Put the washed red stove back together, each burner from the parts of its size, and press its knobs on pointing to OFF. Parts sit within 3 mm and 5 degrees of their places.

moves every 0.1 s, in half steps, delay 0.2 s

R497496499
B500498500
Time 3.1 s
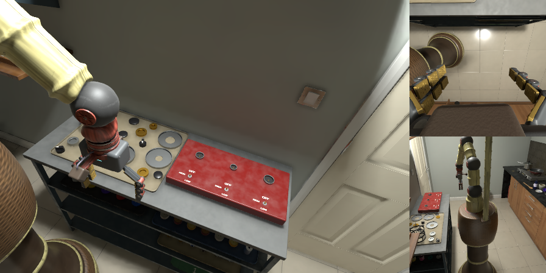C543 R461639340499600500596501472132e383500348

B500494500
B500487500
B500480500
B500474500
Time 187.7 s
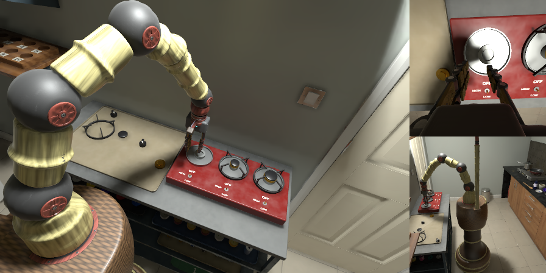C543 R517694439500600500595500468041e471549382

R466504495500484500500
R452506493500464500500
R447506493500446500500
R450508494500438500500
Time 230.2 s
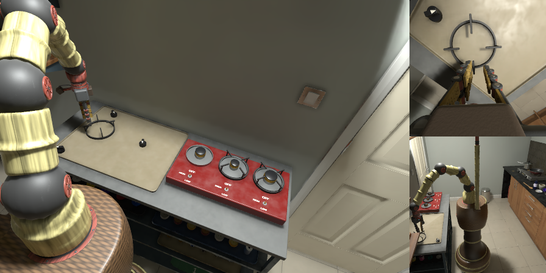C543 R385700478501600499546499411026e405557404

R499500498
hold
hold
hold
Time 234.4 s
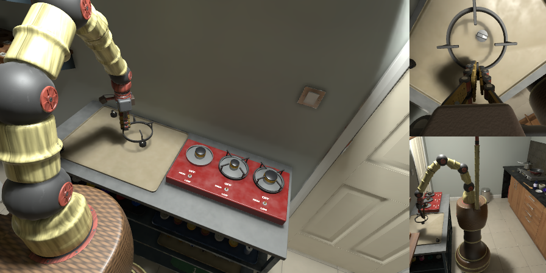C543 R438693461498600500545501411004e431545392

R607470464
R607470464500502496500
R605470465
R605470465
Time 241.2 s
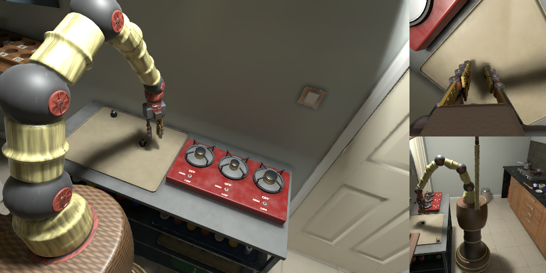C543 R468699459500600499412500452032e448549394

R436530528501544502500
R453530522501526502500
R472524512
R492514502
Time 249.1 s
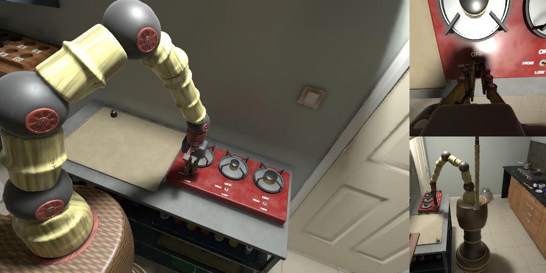C543 R515702412500600500595500468010e473545370

R499508498
R499508498
R499510498
R497514499
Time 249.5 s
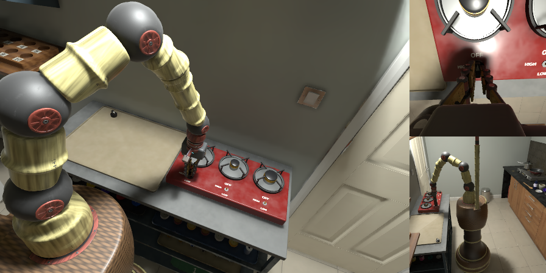C543 R515704412500600500595500468010e474547371

R497520499
R499524498500500500500
R498528496
R499532498
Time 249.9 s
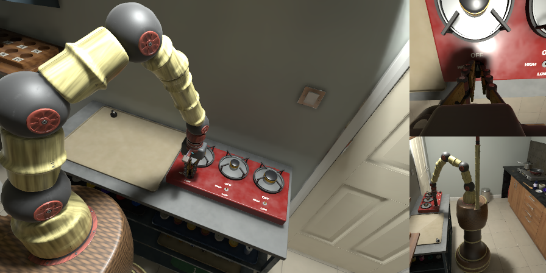C543 R515704412500600500595500468010e474547372

R498538496
R502498499500500500500
R499498498
hold
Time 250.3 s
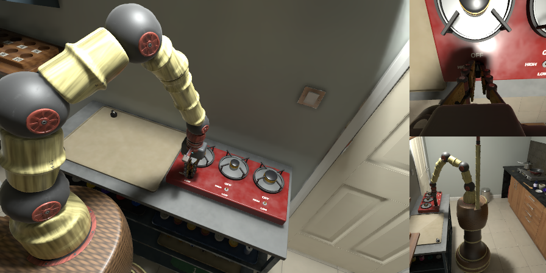C543 R515704412500600499595500468010e475548373

R501498497502500499500
hold
hold
R499496498
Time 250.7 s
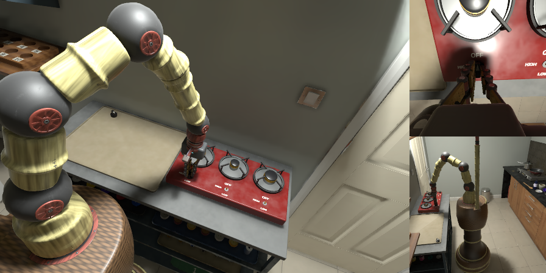C543 R515704412500600499595500468010e474547372

hold
R499494498
R499492498
hold
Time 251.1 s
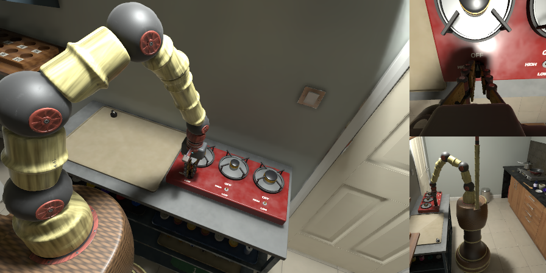C543 R515704412500600499595500468010e474547372

hold
R497496499
hold
hold
hold
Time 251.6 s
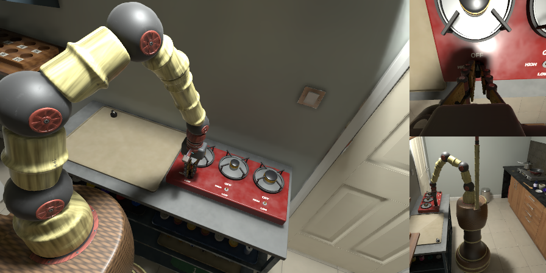C543 R515704412500600500595500468010e474547372

R498496496500500500516
hold
hold
hold
hold
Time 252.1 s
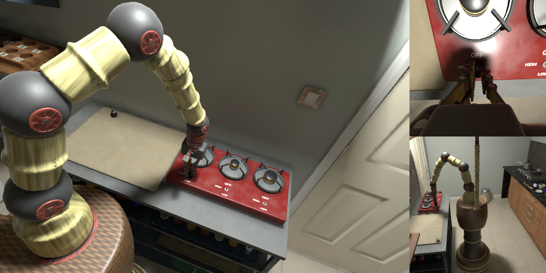C543 R515704412500600500595500468010e474547372

R497496499
hold
hold
R497490499
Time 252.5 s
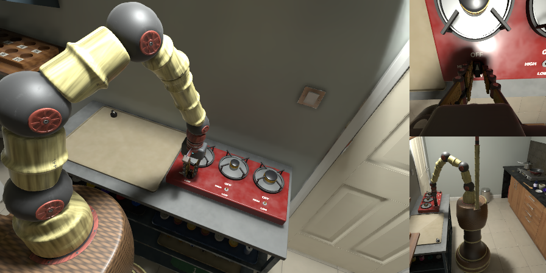C543 R515704411500600500595500468026e474547372

R499470498
R488452499502500499505
R464440505
R434448511500494500500
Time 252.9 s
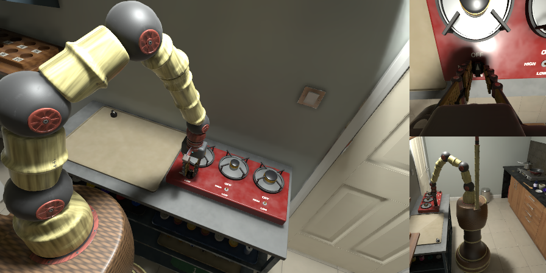C543 R515702412500600500595500468027e473546371

R409468519498486501500
R393492523498476501500
R386504524500466500500
R386506522501458502500
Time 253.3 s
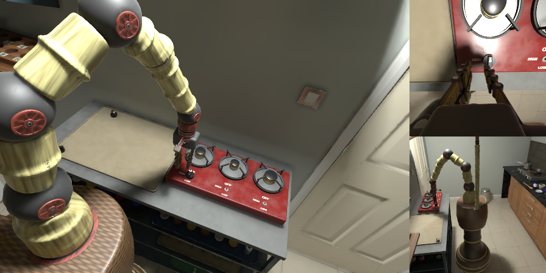C543 R504693414500600500596500473031e463539367

R385506520501450502500
R386506522501446502500
R386506524501444502500
R386508524501444502500
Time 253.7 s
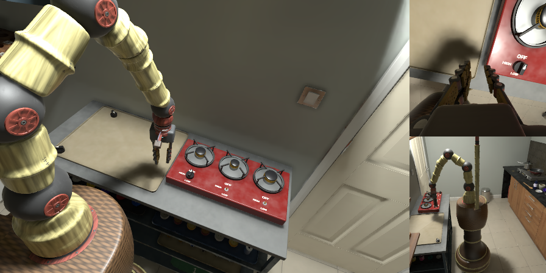C543 R481694419501600500600499500032e452537369

R388508523499442503500
R387506521499442503500
R386506522501442502500
R386506522502444504500
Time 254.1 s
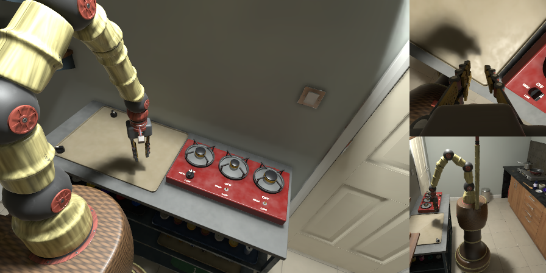C543 R458696423501600500592499538032e441536373

R388506523502444504500
R388506523501444502500
R388508523499442503500
R388508523499442503500
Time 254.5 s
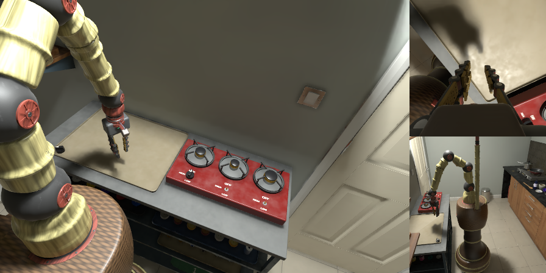C543 R435697428501600500570499571032e430537376

R388506523502442504500
R387506521502444504500
R386504524501444502500
R386506524499444503500
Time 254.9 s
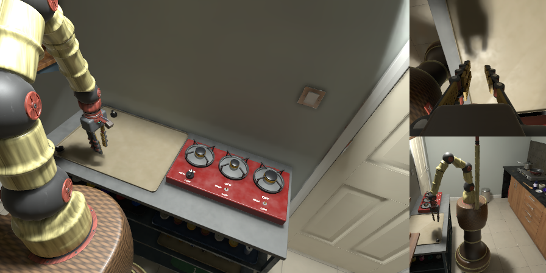C543 R412700433501600500537500593032e419540380

R388508523499446503500
R388510523501450502500
R388510523501458502500
R392510521502470504500
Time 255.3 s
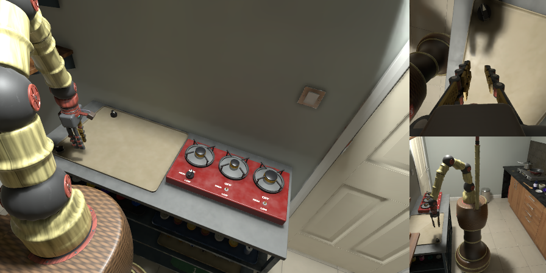C543 R389701438501600500499500600032e407543384

R403514520500480504500
R422518515
R449520510501496502500
R473518505501498502500
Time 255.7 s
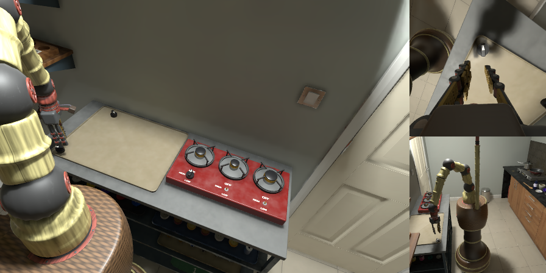C543 R368704442501600500476500597032e395549387

hold
hold
hold
hold
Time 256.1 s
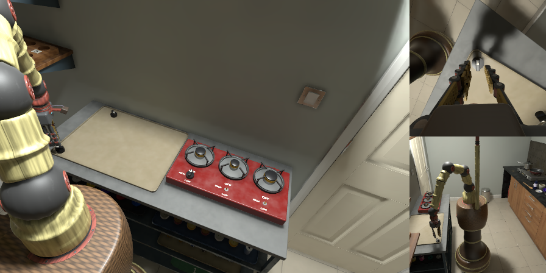C543 R360708444501600500474501597032e390553390

hold
hold
R504498498
hold
hold
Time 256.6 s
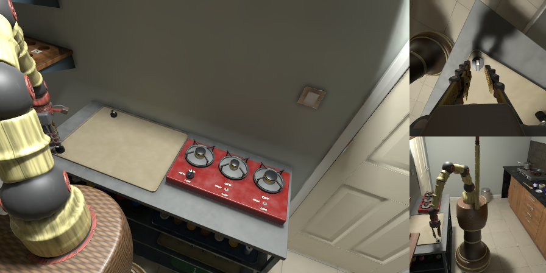C543 R360708444500600500474500597032e390553390

hold
R503510496500504500500
R504526498500506500500
R504542498500506500500
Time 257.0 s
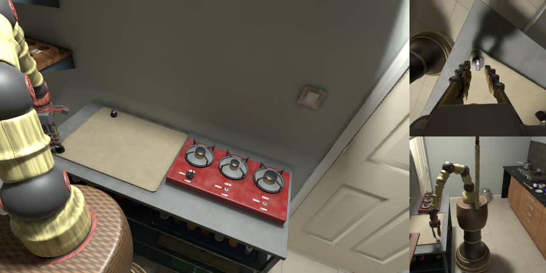C543 R361708444500600500474500597032e390553390

R502542499
R501534497
R501520497503500501468
R501510497
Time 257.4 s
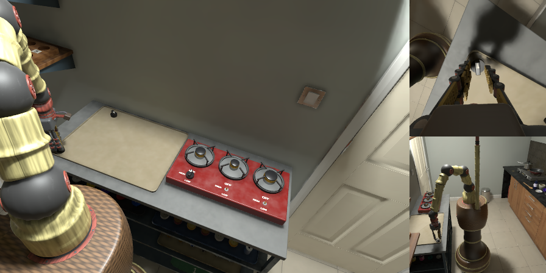C543 R361717444500600500478501597032e389558394

hold
R501498497500500500500
hold
hold
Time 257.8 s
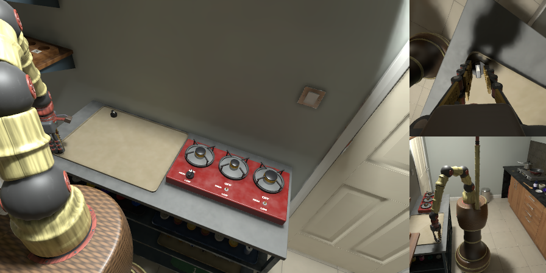C543 R361719444500600500478500597022e388560395

hold
hold
hold
hold
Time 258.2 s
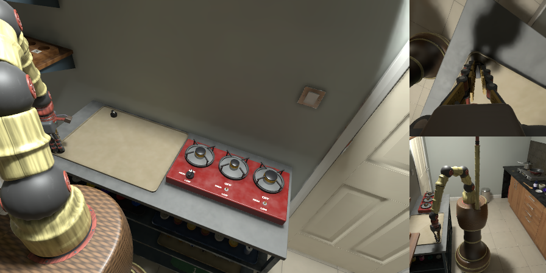C543 R361719444500600500478500598011e388561395

hold
hold
R503494496
hold
hold
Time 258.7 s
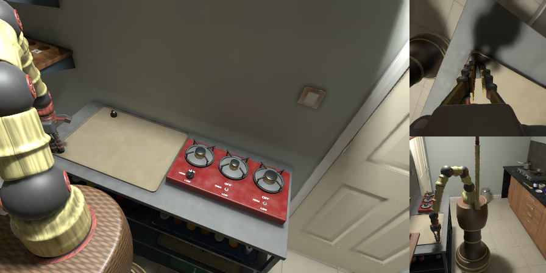C543 R361719444500600500478500598010e388560395

hold
R504478498
R510458497
R538444490500502500500
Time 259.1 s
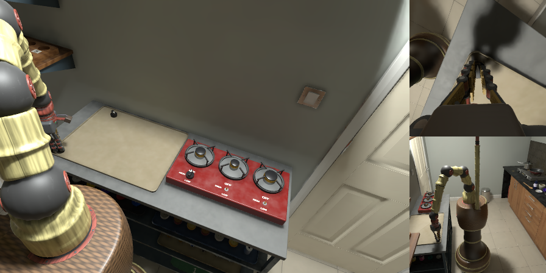C543 R361719444500600500478500598010e388560395

R571446480500504500500
R598456473500510500500
R609466472500514500500
R615476471499522498500
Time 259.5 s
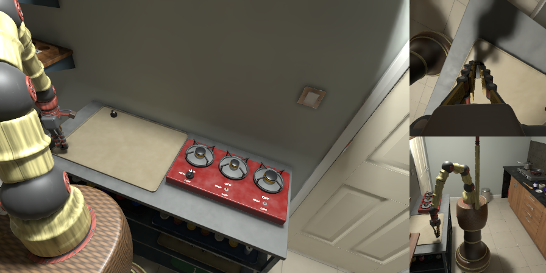C543 R370709442500600501480499598010e394552390

R615480471499528498500
R617482470499536498500
R617484470499540498500
R619484469499544498500
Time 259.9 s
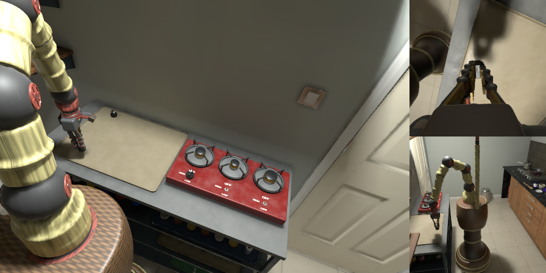C543 R393705436499600501496499600010e407545385

R619484469499546498500
R618484472499546498500
R617486470498546496500
R619486469498546496500
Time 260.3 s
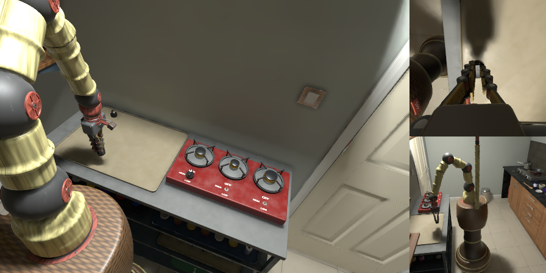C543 R417702430499600501527500596010e420540380

R619484469499546498500
R620484471499546498500
R620484471499546498500
R620484471498546496500
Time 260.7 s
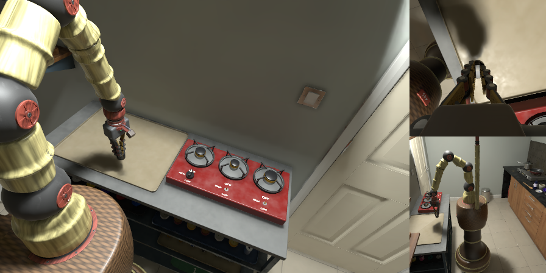C543 R441699425498600501556500583010e432538376

R619484469498546496500
R619484469498546496500
R619484469499546498500
R620484471499546498500
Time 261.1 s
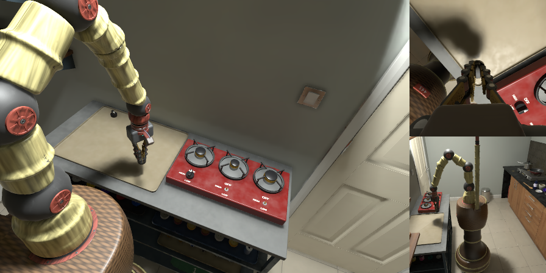C543 R461697420499600500577501564010e444536371

R620484471499546498500
R618486472499546498500
R618486472498546496500
R618484472498546496500
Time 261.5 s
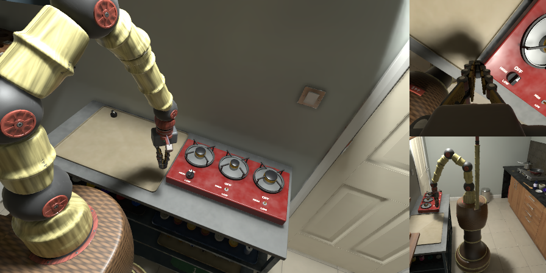C543 R488693413499600501594501533010e454536367

R617484470499546498500
R617484470499546498500
R617484470499544498500
R618486472499538498500
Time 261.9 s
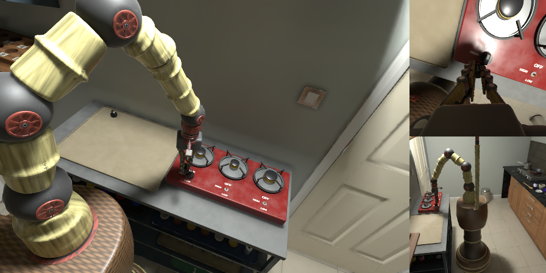C543 R512691408499600501600501502010e465538364

R618490472499532498500
R618496472499526498500
R613504472498520496500
R600520476498514496500
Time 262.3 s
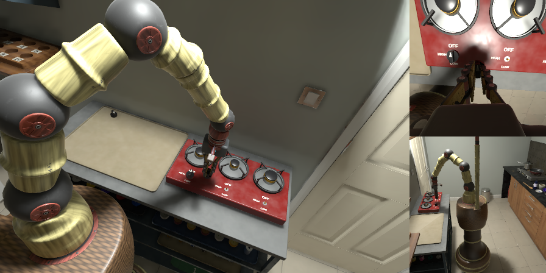C543 R536689402498600500597502476010e477541362

R580536480
R547542487
R520536495501500497500
R502522499
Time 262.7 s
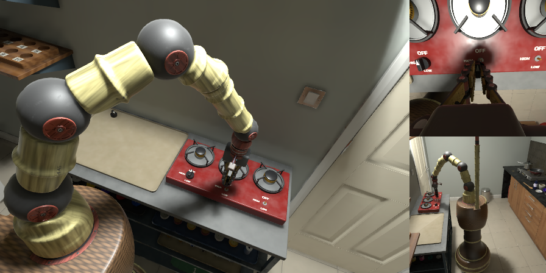C543 R555694398499600500595501468010e489549362

hold
hold
hold
hold
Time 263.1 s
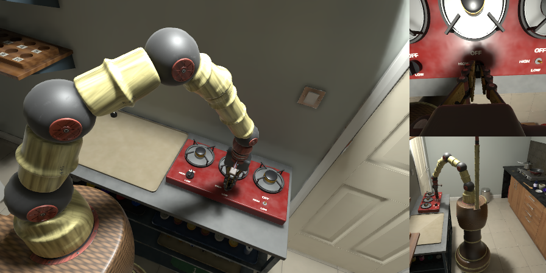C543 R556699397500600500595500468010e493553362

hold
R496496500
R494496501
hold
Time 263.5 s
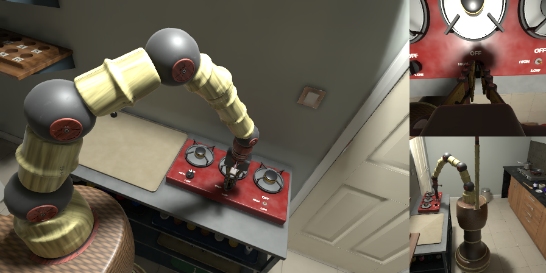C543 R556699398500600500595500468010e493553362

hold
hold
R499498498
R497502499
R497506499
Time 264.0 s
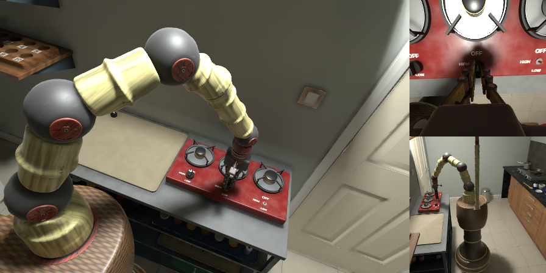C543 R556699398500600500595500468010e493553363

R496508500
R497508499
R497508499
R497508499
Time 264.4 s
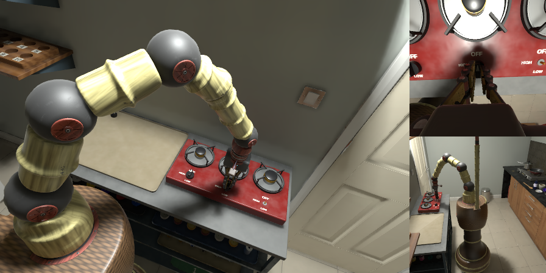C543 R556700398500600500595500468010e493554363

R496508497
R496508497
R498508496
R499508498
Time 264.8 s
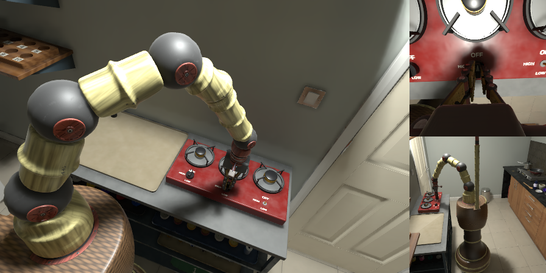C543 R556703398500600500595500468010e494555364

R499510498
R499512498
R498516496
R498520496
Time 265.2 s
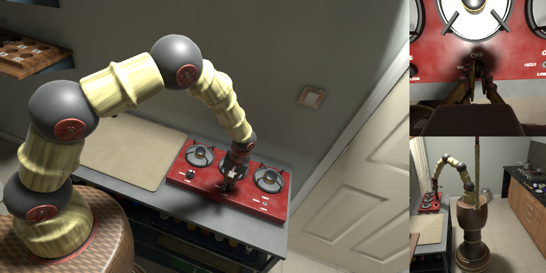C543 R556704398500600500595500468010e495556364

R496526497
R499530498
R498534496
R498540496
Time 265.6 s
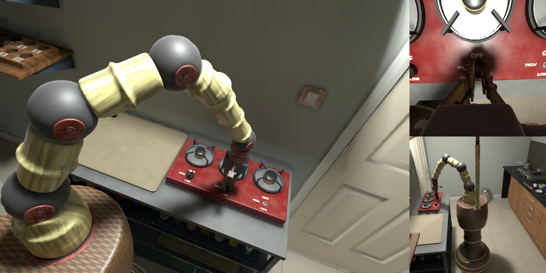C543 R556705398500600500595500469010e496557365

R498544496
R501500497
hold
hold
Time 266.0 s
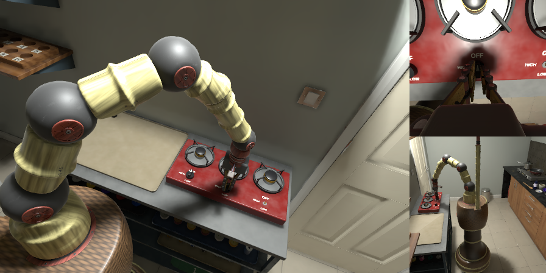C543 R556705398500600500595500468010e496558365

hold
hold
hold
R499498498
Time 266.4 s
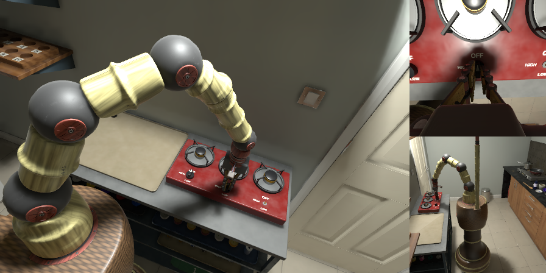C543 R556705398500600500595500469010e495557364

R499496498
R499494498
hold
R499492498
hold
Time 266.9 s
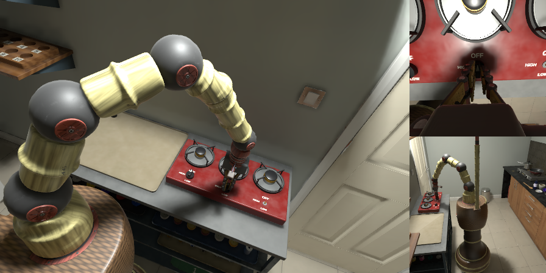C543 R556705398500600500595500469010e495556364

hold
R497496499
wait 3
R496496497500500500516
hold
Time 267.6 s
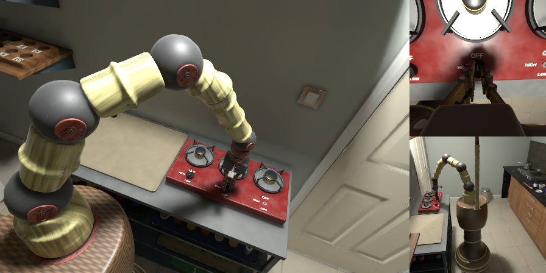C543 R556705398500600500595500469010e495556364

hold
hold
R497496499
hold
hold
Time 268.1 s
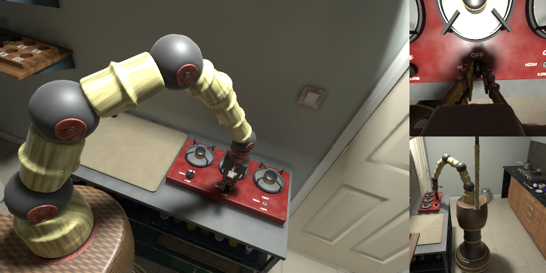C543 R555704398500600500595500469022e495556364

hold
R499490498
R498470496
R492446502500500500505
R476426514
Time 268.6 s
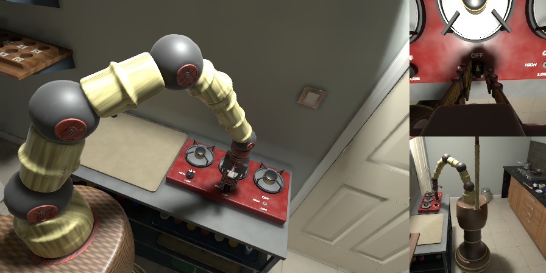C543 R556704398500600500595500469027e495556364

R456424533
R432440552500498500500
R416462565500494500500
R406480572500490500500
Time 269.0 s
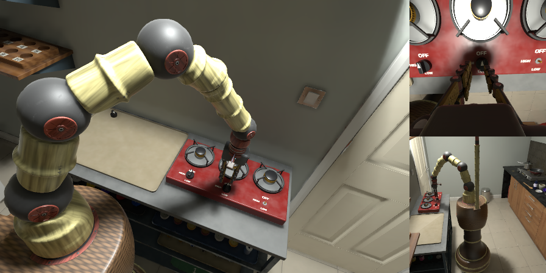C543 R552692401500600500595500468032e487548363

R406492572501486502500
R405500573501484502500
R405504570501482502500
R404506571501480502500
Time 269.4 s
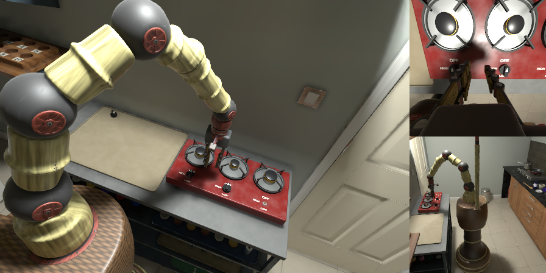C543 R534687415501600500597499475032e476543368

R404506571501478502500
R405506573501478502500
R405506573503478501500
R404508571503478501500
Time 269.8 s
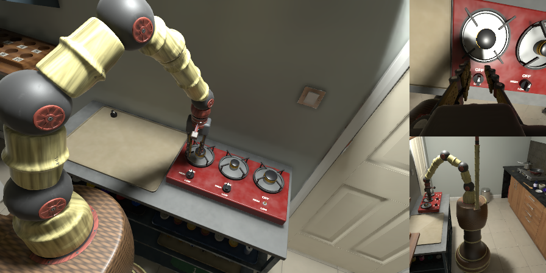C543 R515689430500600499599500488032e468543375

R404508571501478502500
R406506572501478502500
R407506574501476502500
R406506572503478501500
